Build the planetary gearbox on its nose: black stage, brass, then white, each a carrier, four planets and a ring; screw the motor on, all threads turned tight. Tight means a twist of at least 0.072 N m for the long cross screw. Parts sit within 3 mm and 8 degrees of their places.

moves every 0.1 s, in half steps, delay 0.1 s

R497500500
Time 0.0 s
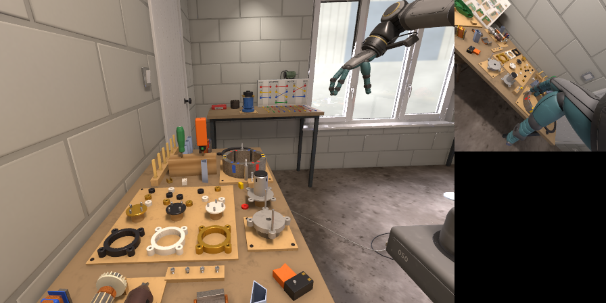C519 R589512420500600500400500498081t513490603i518589604m503590605e623481348

B502497500
B506490500
B512479500
B518468500
B523458500
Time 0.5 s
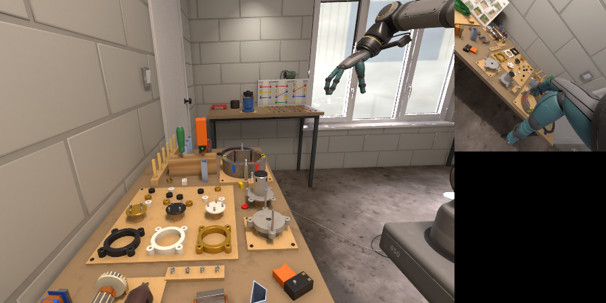C519 R585512425500600500400500498081t513490603i518589604m503590605e621481352

B527451500
B530446500
B533442500
R499500501 B534440500
B533440500
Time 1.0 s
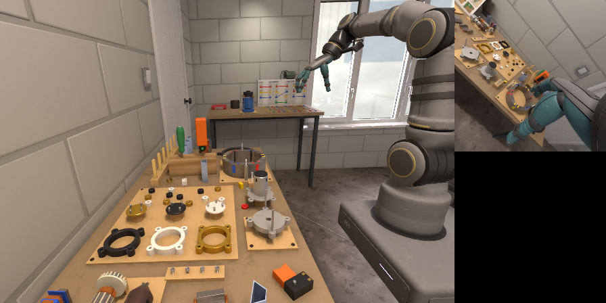C519 R570512452500600500400500498081t513490603i518589604m503590605e606481377

B532443500
B529448500
B526454500
B521462500
B516472500
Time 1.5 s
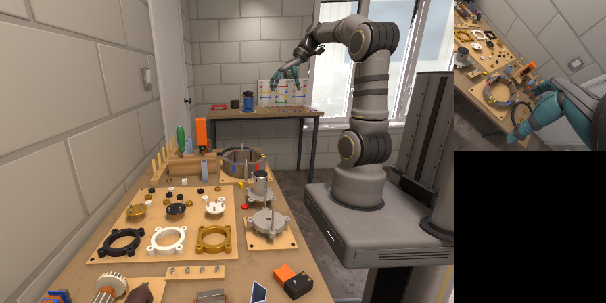C519 R554512479500600500400500498081t513490603i518589604m503590605e590481405

B510483500
hold
hold
hold
hold
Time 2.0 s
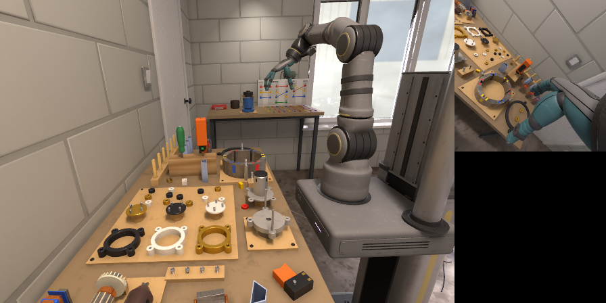C519 R550512485500600500400500498081t513490603i518589604m503590605e585481413

hold
hold
R497510500e500510500
R497524500e500524500
R497544500e500540500
R499560501e500550497
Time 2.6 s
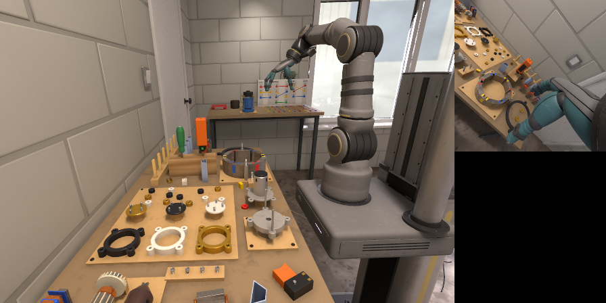C519 R550512485500600500400500498081t513490603i518589604m503590605e585482412

R500566500e500556497
R500566500e500558497
R497560500e500558500
R497558500e500558500
R497556500e500558500
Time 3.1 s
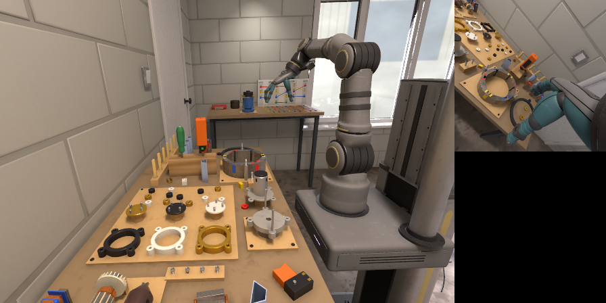C519 R550525485500600500400500498081t513490603i518589604m503590605e585492412

R499556501e500558500
R497552500e500558500
R497540500e500556503
hold
hold
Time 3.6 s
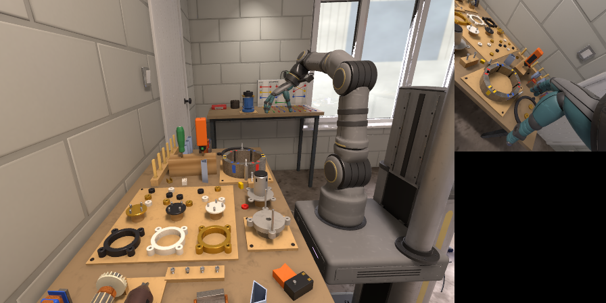C519 R550535485500600500400500498081t513490603i518589604m503590605e585503412

hold
R500502500
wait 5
Ri501500500m501500500
Ri502500500
Rm502500500
hold
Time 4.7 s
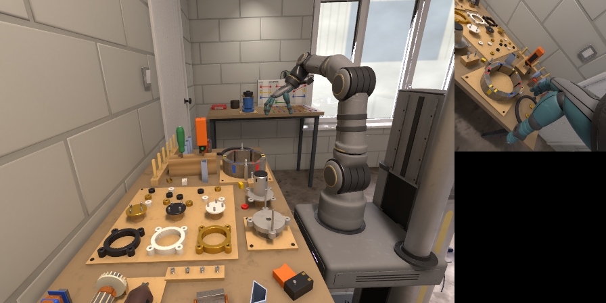C519 R550537485500600500400500498081t513490603i519589604m504590605e585506413

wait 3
R486504488500498500500
R474508475500494500500
R455516454500490500500
R440520435500486500500
R424526418500482500500
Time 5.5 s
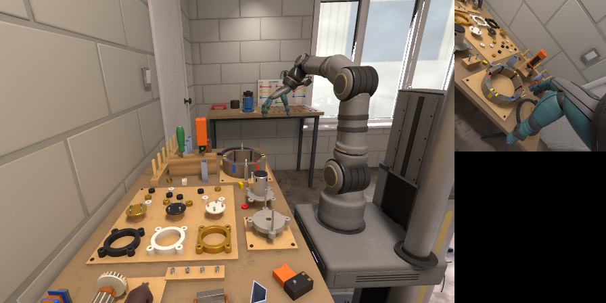C519 R546538481500600500400500495081t513490603i520589604m506590605e585506410

R412530405500480500500
R405534397500478500500
R401536393500478500500
R400536391500476500500
R399536391500476500500
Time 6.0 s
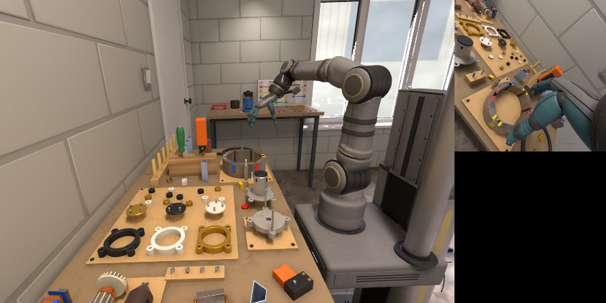C519 R530544462500600500402500481081t513490603i520589604m506590605e586506400

R399536391500476500500
R399536391500478500500
R401536390500478500500
R402534391499478501500
R402536391499476501500
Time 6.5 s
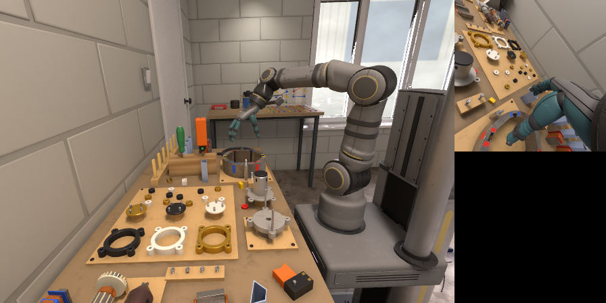C519 R513550443500600501405501468081t513490603i520589604m506590605e588506396

R401534393499476501500
R399536391500476500500
R399534391500476500500
R399536391499476501500
R400534391499476501500
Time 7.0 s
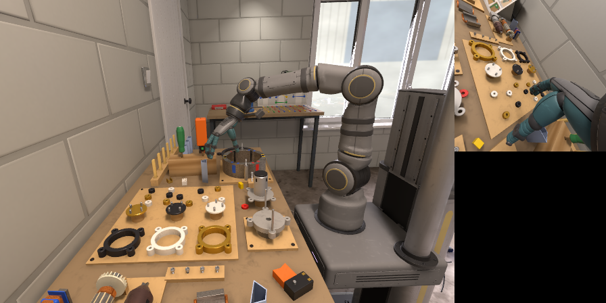C519 R492558420501600501412501452081t513490603i520589604m506590605e584506400

R401536393499478501500
R401534393499478501500
R401534393499478501500e413524565
R404534396500478503500e404534559
R412532405500480503500
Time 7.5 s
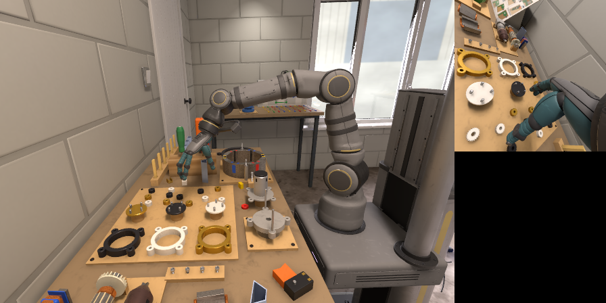C519 R473565399501600500421501439081t513490603i520589604m506590605e571508412

R421530418500482503500
R437538435499484501500
R452548451499488501500
R470552471
R484548485
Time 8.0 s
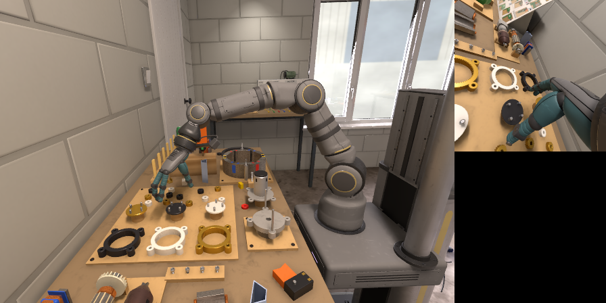C519 R460572385500600500428500431081t513490603i520589604m506590605e555515418

R493532495
R497518500
hold
hold
hold
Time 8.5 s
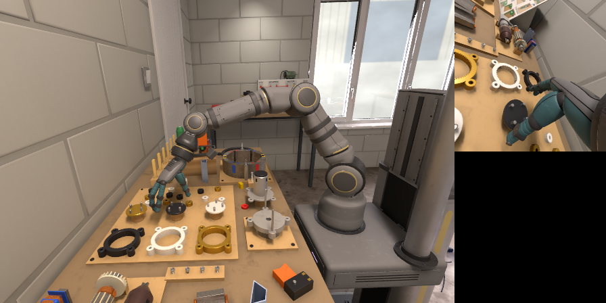C519 R459577384500600500429500430081t513490603i520589604m506590605e551517418

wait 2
Re501494486
Re502492476
Re504492469
R501502501500498500500t500504501i500492501m500495500
R507510505500494500500
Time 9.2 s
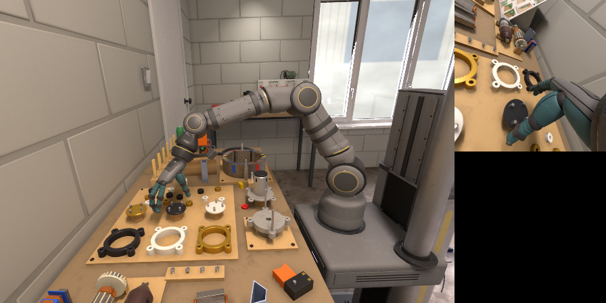C519 R459577384500600500429500430081t513490603i520589604m506590605e552516416

R508516506t500504501m500495500
R508522506500494500500t500507500i500495500m500495500
R504524504t500506500i500495500m500495500
R501528501i500495500m500495500
R501524501t500505500i500495500m500495500
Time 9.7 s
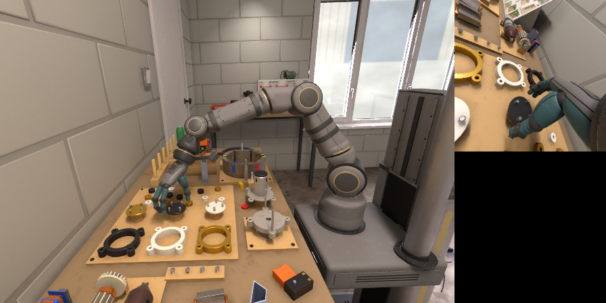C519 R460580384500600500431500428069t513498605i520578605m505582605e552516415

R500516500t500506500i500495500m500495500
Ri500495500m500495500
Rt500505500i500495500m500495500
Rt500505500i500495500m500495500
Rt500505500i501500500m500495500
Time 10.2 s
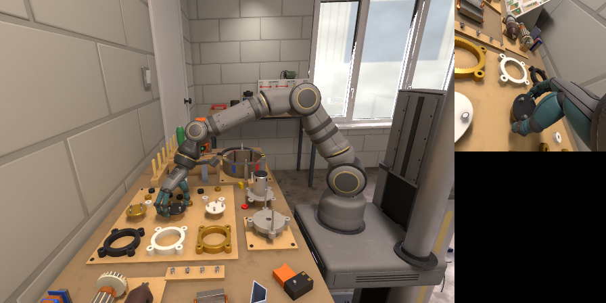C519 R460583384500600500431500428055t513505604i520571605m505574605e551517416

Rt500499500i500501500m500495500
Rt500499500m500498500
Rt500508500i500496500m500497500
Rt501517499i500492500m500495499
R500492503t501522497i499490499m500492498
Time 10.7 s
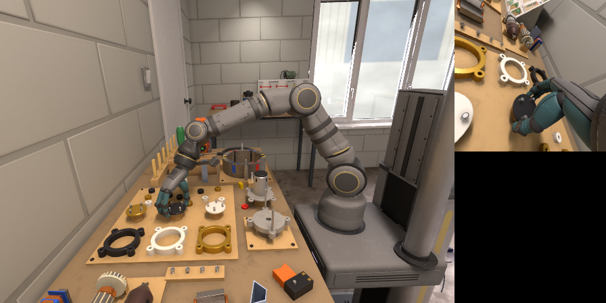C519 R460583384500600500431500428052t513505604i520571605m505570605e551517416

R499472501t501520498m500491498
R501450501t501520497i499489499m500489498
R504430499
R517428495
R537436487
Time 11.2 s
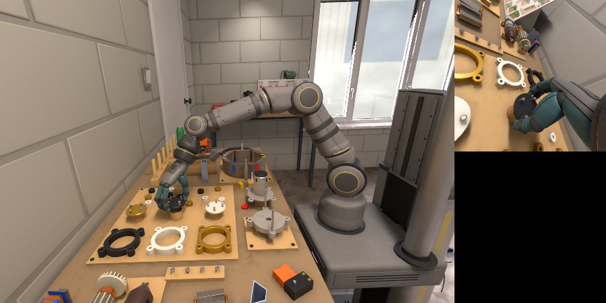C519 R461578385500600500431500428047t513508604i520568605m505568605e552516415

R563452483t502519496i499487498m500494499
R592462475
R613470469
R629474465t501516497i499490499m500493499
R637476460
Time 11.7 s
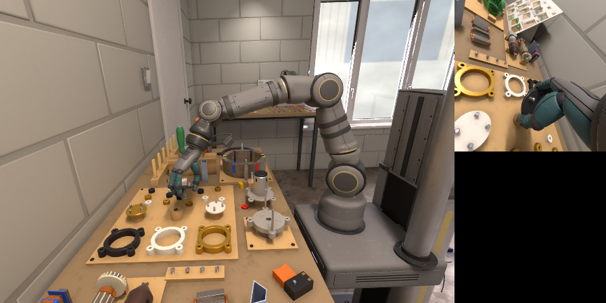C519 R473568381500600500431500428029t513518603i520561604m505560604e566509410

R643476460
R645474459t501517496
R643474460e648518434
R639478462e643530452
R629486465e631538468
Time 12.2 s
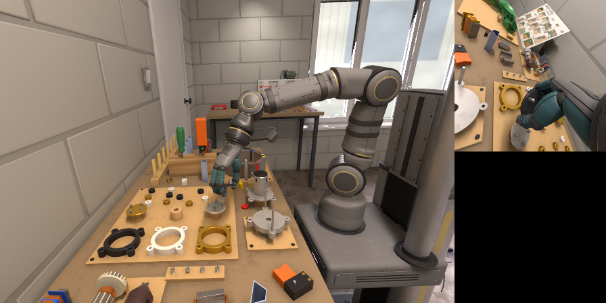C519 R500564373499600500431500428029t513517604i520560605m505558604e593507396

R610504469
R583530478
R554550485
R529556493
R511546498
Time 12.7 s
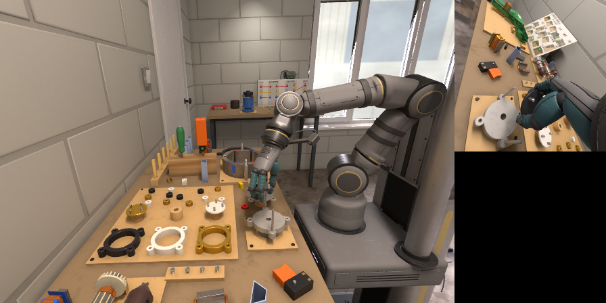C519 R520566368500600500431500428029t513517604i520560605m505558604e614514392

R503528500
hold
hold
hold
hold
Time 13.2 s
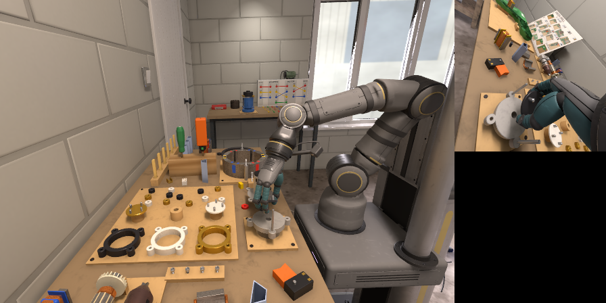C519 R522572367500600500431500427029t513517604i520560605m505558604e615514392

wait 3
R497498503
hold
hold
R499480501
R497460500
R496436493499494499500
R491424481496484498500
R482438460494472497500
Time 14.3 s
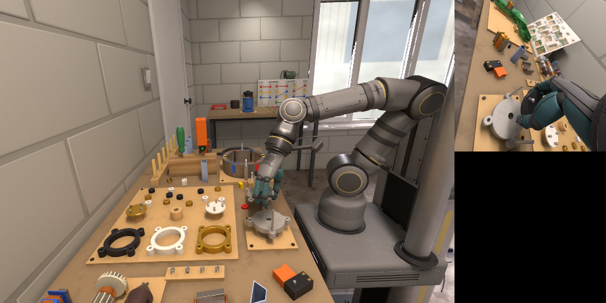C519 R521567367500600500431500427029t513517604i520560605m505558604e615514392

R473462441492462497500
R467490427490454495500
R465508421487450495500
R466522419487450495500
R465530421487450495500
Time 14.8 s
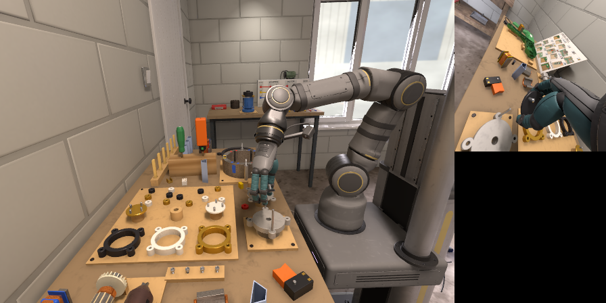C519 R517560356503600496451498413029t513517604i520560605m505558604e602508397

R468540424487450495500
R470550429487450495500m500494498
R474562440486450497500
R478572450487452495500
R484578463490464498500
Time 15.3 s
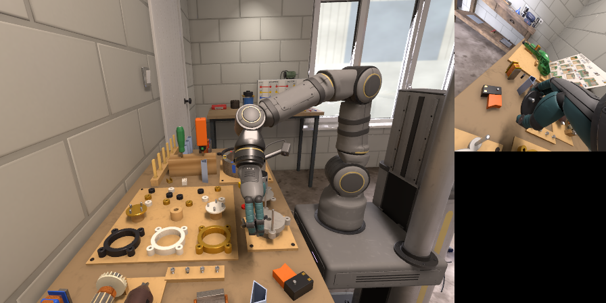C519 R511568341509599490482492402029t513517604i520560605m505558604e579506402

R488582475
R495576486
R497566494
R499552499
R500538500
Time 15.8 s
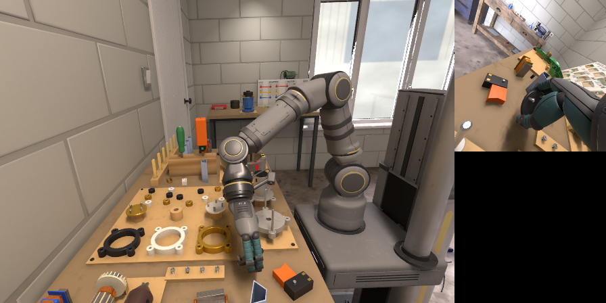C519 R509583336512598488498488401029t513517604i520560605m505558604e564509403

R500524500
hold
hold
hold
hold
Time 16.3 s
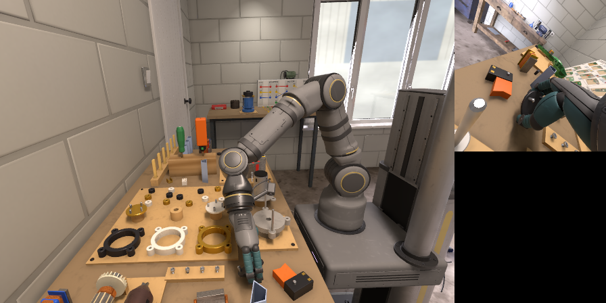C519 R509588336512599488497488401029t513517604i520560605m505558604e561510403

R500500503
R499502501
R499504501
R499506501
hold
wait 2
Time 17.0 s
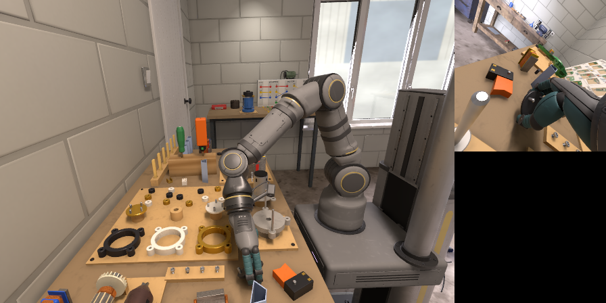C519 R509589336512599488497488401029t513517604i520560605m505558604e561510403

hold
Rt501509499i499496500m500497499
Rt500499500i500499500m500499500
Ri500501500m500501500
Rt500499500i500502500m500502500
Rt500499500i500503500m500503500
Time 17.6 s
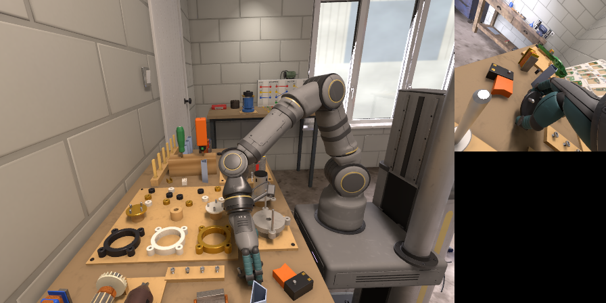C519 R509589336512599488497488401033t513515604i520561605m505559604e561510403

Rt500498500i500503500m500503500
Rt500493500i500509500m500510501
Rt500488500i500513500m500515501
Rt500486500i500515500m500517501
hold
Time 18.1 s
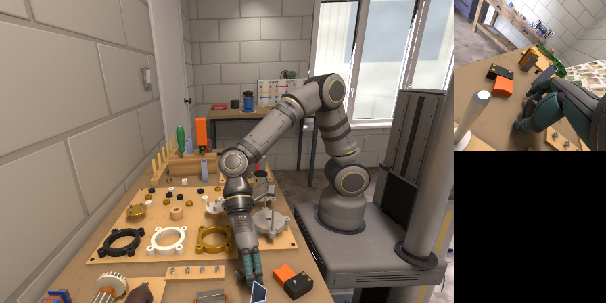C519 R509589336512599488497488401048t513508605i520570605m505569605e561510403

Rt500493500
Rt500495500
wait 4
R500498500t500500499
R499498499
R500498497
R500498497t500501500
